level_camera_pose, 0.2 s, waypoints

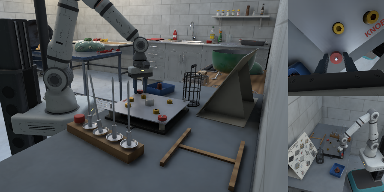R -15 308 1010, 0 100 0, -91 0 -41, 39. Base. Camera 356, 0 31 95, 100 -1 0
R496577502500600500409500459039 B500500500

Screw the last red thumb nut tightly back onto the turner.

R496577502500600500409500459000
